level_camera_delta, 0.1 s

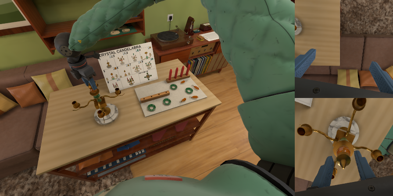R -301 420 433, 0 100 -1, 83 0 -55, 42. L -717 149 289, 0 100 0, -99 0 -17, 110. Base. Head -9 50. Camera 705, -2 78 63, 100 3 0

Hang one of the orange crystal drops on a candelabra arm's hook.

R503472500501499499500 L499499498500500500500 B500500500
